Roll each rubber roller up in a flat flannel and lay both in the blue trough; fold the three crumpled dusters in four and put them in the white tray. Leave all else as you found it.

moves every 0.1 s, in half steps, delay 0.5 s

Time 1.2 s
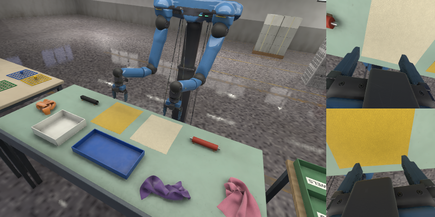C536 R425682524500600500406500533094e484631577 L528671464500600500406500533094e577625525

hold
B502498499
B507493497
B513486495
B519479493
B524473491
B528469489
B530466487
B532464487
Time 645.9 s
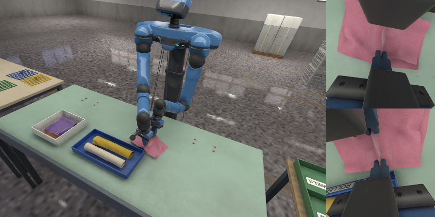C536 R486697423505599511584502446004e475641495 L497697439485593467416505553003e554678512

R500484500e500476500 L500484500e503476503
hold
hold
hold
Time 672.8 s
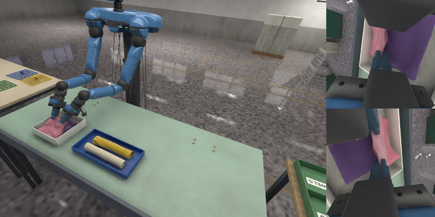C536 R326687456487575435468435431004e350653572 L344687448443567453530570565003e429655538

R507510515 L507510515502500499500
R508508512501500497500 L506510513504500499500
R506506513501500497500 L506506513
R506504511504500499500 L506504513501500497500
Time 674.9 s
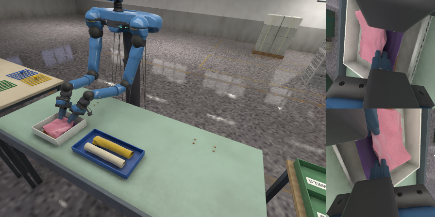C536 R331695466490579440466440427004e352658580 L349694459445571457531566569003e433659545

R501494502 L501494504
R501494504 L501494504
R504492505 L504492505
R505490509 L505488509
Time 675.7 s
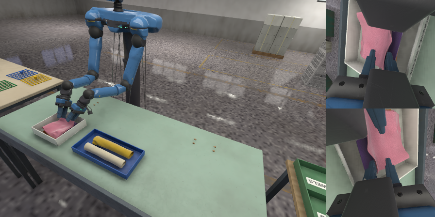C536 R332693467490579440466440427025e353658581 L349692460445572458531565569025e433659545

R507468515504500499503 L507468515504500499503
R506462511503500497500 L504462511504500499500
R505456509505500496506 L503456510505500496505
R502448508510500497500 L502448508509500495500
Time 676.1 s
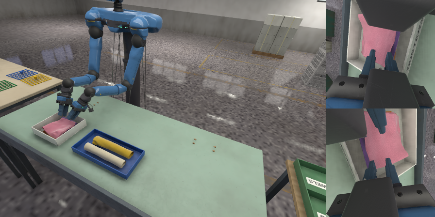C536 R333689471490580440466441427025e353659582 L351688463445572458531565569025e435660547

R502442508511500496503 L504442505511500494508
R502442508511500494500 L504442505511500494500
R502444506511500494500 L502444508513500494500
R504452505511500494500 L502452506511502496500
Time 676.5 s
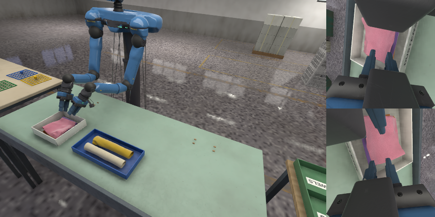C536 R335681474491581442465443426030e353659583 L352680466446573459532563571025e435660548

R504462505509500495500 L501462504508502498500
R501480502506500498500 L501480502
L501492502502500499500
R501500502
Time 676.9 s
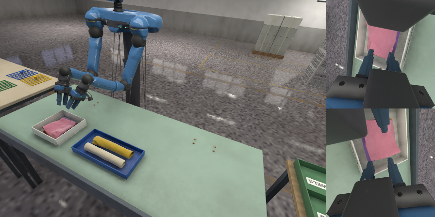C536 R335670475493585448463449422034e352656576 L353669467448578464534557575033e431657543

hold
R499498504500500500511 L503500501499500498511
R495496523499500503500 L524496509496500495500
R490492545498498507521 L548490518493500492521
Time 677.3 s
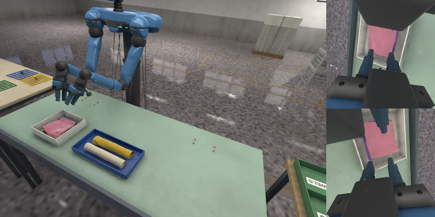C536 R336662476496588453462455419034e351652570 L353661468450581470536551578033e428654539

R489488556498498507500 L560488523493500492500
R489486558498498507510 L562488522492500490520
R489488556498498507500 L562490522494500489500
R488488554498500507510 L559490521494500489510
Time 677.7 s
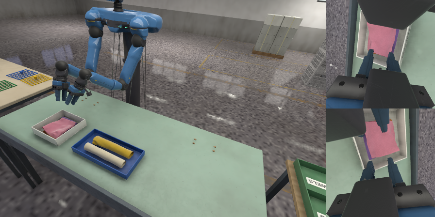C536 R335661477496588453462455419036e351652570 L354661469451582470537551578033e427654538

R486490555501500508500 L559490519492500490500
R486490555501498508509 L559490521492500490510
R489488556500498506500 L560490523494500489500
R489488556498500507510 L560488523494500489509
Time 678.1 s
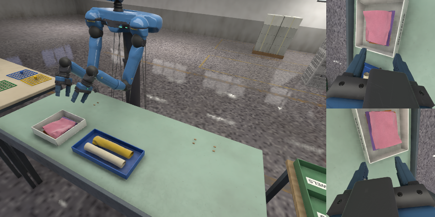C536 R333659488492587452465452419065e351657578 L366659473456583465540553575064e432658543

R488488554498500507500 L560490523494500487500
R489490550500498506500 L555490520494500489500
R493494530 L533494510
R497498509501500502500 L509498503499500498500
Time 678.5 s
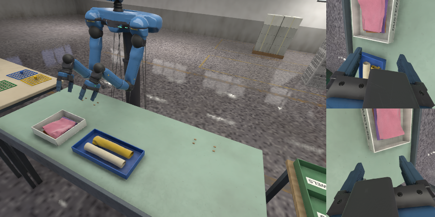C536 R330657501487586451469449419084e352660586 L380656478463584460544553572084e438661547

hold
hold
L500500500
hold
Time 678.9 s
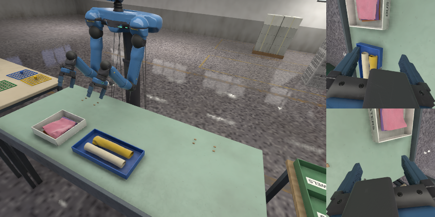C536 R328654513484585450473447420094e353663594 L393654483469585457548553570093e442663552

hold
hold
hold
hold
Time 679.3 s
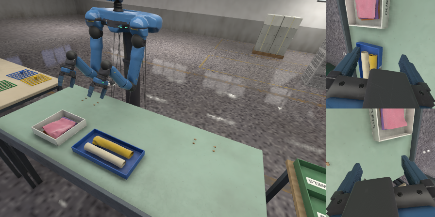C536 R327654513483585450473447420094e353663595 L393654483469585457549553570093e442663552

hold
hold
hold
hold
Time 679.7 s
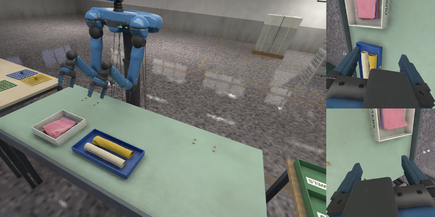C536 R327654513483585450473447420094e353663595 L393654483469585457549553570093e442663552

hold
hold
hold
hold
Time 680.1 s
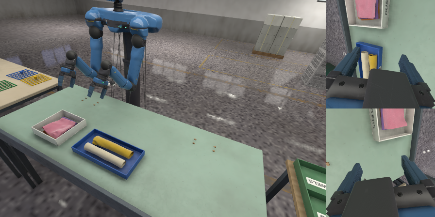C536 R327654513483585450473447420094e353663594 L393654483469585457549553570093e442663552

hold
hold
hold
hold
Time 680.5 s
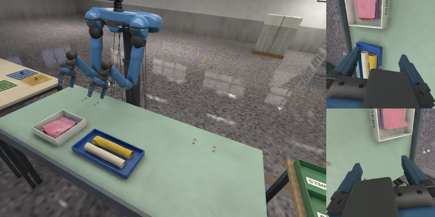C536 R327654513483585450473447420094e353663594 L393654483469585457549553570093e442663552

done
